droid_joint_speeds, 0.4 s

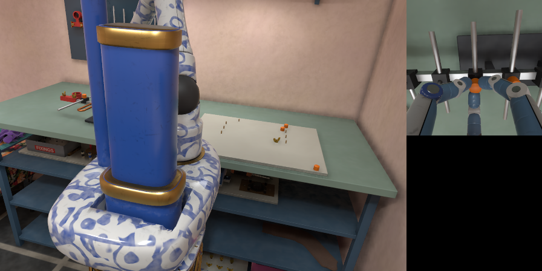R joints -27 29 17 104 -12 49 -4, 410 293 110, 1 -2 -100, 58 81 -1, 12, tips 0 -13 146, 13 8 146, -13 7 146. Torso joints 532. Base. Camera -657 -234 500, 89 20 -41, 24 -97 6

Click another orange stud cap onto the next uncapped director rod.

[0.00, 0.01, 0.00, 0.00, -0.01, -0.01, 0.01, 0.92, 0.000, 0.029, -0.022, -0.035, -0.023, -0.032, 0.035, -0.018, -0.031, 0.000, 0.000, 0.000, 0.000]
